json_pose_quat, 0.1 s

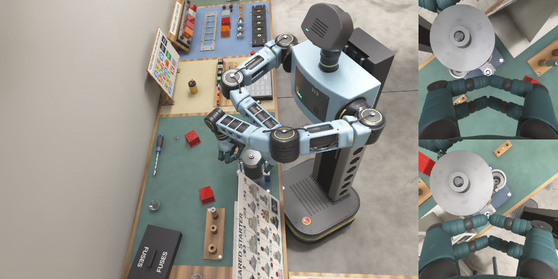R 336 53 954, 12 -29 -95, -92 -39 0, 1, tips 19 -8 109, 19 9 109, -19 6 107, -19 -6 107. L 441 -35 953, -12 29 -95, 92 38 -1, 0, tips 19 6 108, 19 -5 107, -19 -6 107, -19 6 107. Base. Camera 696 677 2124, -14 -59 -80, -89 42 -16
{"right": {"position": [0.336, 0.053, 0.954], "rotation": [0.087, 0.823, -0.546, 0.131], "gripper": 0.001, "thumb": [0.019, -0.008, 0.109], "index": [0.019, 0.009, 0.109], "middle": [-0.019, 0.006, 0.107], "ring": [-0.019, -0.006, 0.107]}, "left": {"position": [0.441, -0.035, 0.953], "rotation": [0.133, -0.550, -0.820, -0.086], "gripper": 0.000, "thumb": [0.019, 0.006, 0.108], "index": [0.019, -0.005, 0.107], "middle": [-0.019, -0.006, 0.107], "ring": [-0.019, 0.006, 0.107]}, "base": [0.000, 0.000, 0.000]}

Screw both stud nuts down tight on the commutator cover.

{"right": {"rotation": [0.086, 0.823, -0.546, 0.131], "gripper": 0.000, "thumb": [0.019, -0.003, 0.105], "index": [0.019, 0.001, 0.103], "middle": [-0.019, 0.001, 0.103], "ring": [-0.019, -0.001, 0.103]}, "left": {"position": [0.439, -0.033, 0.953], "rotation": [0.132, -0.550, -0.820, -0.087], "thumb": [0.019, 0.002, 0.105], "index": [0.019, -0.001, 0.103], "middle": [-0.019, -0.001, 0.103], "ring": [-0.019, 0.001, 0.103]}}
